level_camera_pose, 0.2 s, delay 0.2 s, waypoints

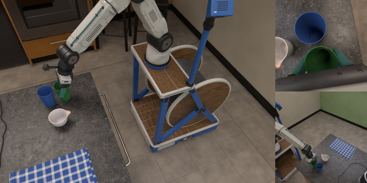R -376 870 733, -34 92 -16, -42 0 91, 72. Camera 938, 2 77 64, 100 -3 0
R406717433466592484458500591072

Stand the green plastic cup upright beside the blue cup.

R406717434466592484458500591100
